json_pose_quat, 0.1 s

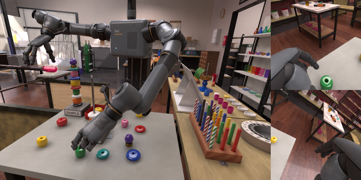R 553 -250 308, 0 0 -100, 100 0 0, 96, tips 17 -13 122, 29 106 123, 6 107 125, -18 107 121. L 702 165 71, -10 -49 -87, -99 5 9, 41, tips 17 -7 124, 27 -85 125, 6 -43 74, -13 -41 65. Camera 1005 491 401, -86 -40 -31, -43 90 3
{"right": {"position": [0.553, -0.250, 0.308], "rotation": [0.000, -0.707, -0.707, 0.000], "gripper": 0.096, "thumb": [0.017, -0.013, 0.122], "index": [0.029, 0.106, 0.123], "middle": [0.006, 0.107, 0.125], "ring": [-0.018, 0.107, 0.121]}, "left": {"position": [0.702, 0.165, 0.071], "rotation": [0.215, 0.673, -0.693, 0.144], "gripper": 0.041, "thumb": [0.017, -0.007, 0.124], "index": [0.027, -0.085, 0.125], "middle": [0.006, -0.043, 0.074], "ring": [-0.013, -0.041, 0.065]}}

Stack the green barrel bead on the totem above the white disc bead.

{"right": {"position": [0.552, -0.249, 0.308], "rotation": [0.000, -0.706, -0.708, 0.000]}, "left": {"position": [0.710, 0.167, 0.065], "rotation": [0.210, 0.685, -0.682, 0.147], "thumb": [0.016, -0.006, 0.124], "ring": [-0.013, -0.040, 0.067]}}
